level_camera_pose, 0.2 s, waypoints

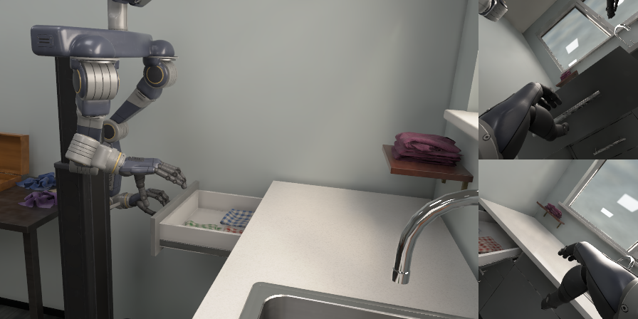R -185 388 1085, 49 87 10, 85 -50 15, 96, tips 15 -10 124, 21 103 125, 4 104 125, -13 104 122, -28 102 103. L -277 626 1556, 85 46 -25, -44 89 13, 41, tips 15 -19 124, 21 -75 125, 4 -75 125, -13 -76 122, -27 -77 109. Base. Camera 1442, 1 25 97, 100 -5 0
R454597521549587510585450515096t500500500i500500500m500500500r500500500l500500500 L431657639585546475456589513041t500500500i500500500m500500500r500500500l500500500 B500500500

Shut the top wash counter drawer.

L434658638586544476458590512041
